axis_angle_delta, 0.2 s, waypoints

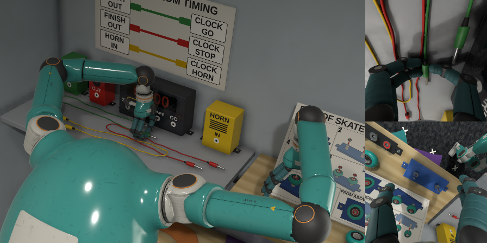R 331 -438 145, 0 1 -100, -57 82 1, 126, tips 0 -75 146, 12 74 147, -12 74 147. L 512 153 1, 0 -7 -100, 100 -3 1, 11, tips 0 14 130, 12 -16 129, -12 -13 130. Base. Camera -852 -671 1051, 76 38 -52, 49 -87 8

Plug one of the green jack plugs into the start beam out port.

right position: 0.1 0.0 0.0; rotation: -0.11 0.99 -0.12 0.1
left position: 0.1 0.0 -0.4; rotation: 0.13 -0.90 0.42 0.1; gripper: 0.0; thumb: 0.0 -1.0 -0.8; index: 0.0 0.8 -0.3; middle: 0.0 1.0 -0.5
base: 0.0 0.0 0.0
